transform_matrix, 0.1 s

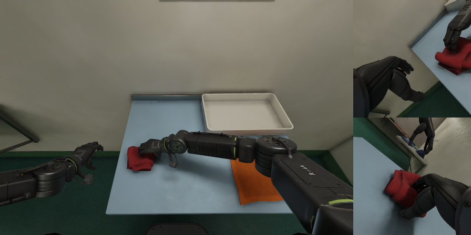R 424 123 22, 4 25 -97, 15 96 26, 62, tips 13 2 105, 18 76 105, 4 76 105, -10 77 102, -23 78 91. L 378 309 102, 17 -2 -98, -98 7 -17, 60, tips 13 -3 104, 18 -76 105, 3 -76 105, -11 -75 103, -22 -75 92. Base. Head 0 52. Camera 128 2 674, 62 0 -78, 0 -100 0
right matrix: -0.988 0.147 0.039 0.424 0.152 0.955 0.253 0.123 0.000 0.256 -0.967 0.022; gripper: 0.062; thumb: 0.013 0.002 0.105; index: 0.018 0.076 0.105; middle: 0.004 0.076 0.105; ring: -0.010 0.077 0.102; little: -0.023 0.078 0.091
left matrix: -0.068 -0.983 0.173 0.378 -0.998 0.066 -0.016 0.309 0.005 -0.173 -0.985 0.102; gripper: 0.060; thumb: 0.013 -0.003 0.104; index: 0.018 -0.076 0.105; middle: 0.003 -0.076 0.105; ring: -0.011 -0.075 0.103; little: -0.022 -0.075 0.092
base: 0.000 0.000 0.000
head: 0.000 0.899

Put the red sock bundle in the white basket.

right matrix: -0.988 0.145 0.047 0.424 0.152 0.946 0.286 0.127 -0.003 0.289 -0.957 0.019; gripper: 0.052; thumb: 0.012 0.007 0.105; index: 0.018 0.070 0.105; middle: 0.004 0.071 0.105; ring: -0.010 0.072 0.102; little: -0.023 0.074 0.092
left matrix: -0.068 -0.983 0.172 0.378 -0.998 0.066 -0.016 0.310 0.004 -0.173 -0.985 0.102; middle: 0.003 -0.075 0.105; ring: -0.011 -0.076 0.103; little: -0.023 -0.078 0.090
head: -0.002 0.899
